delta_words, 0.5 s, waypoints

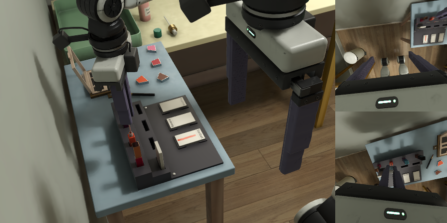R -136 556 599, 1 100 -1, 10 1 100, 13. L 91 380 371, 0 100 0, -34 0 94, 128. Base. Camera 691, -6 68 73, 100 9 0

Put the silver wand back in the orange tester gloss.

R down 35 away 1 tipnear 2 cw 7 close 5 L right 0 B500500500
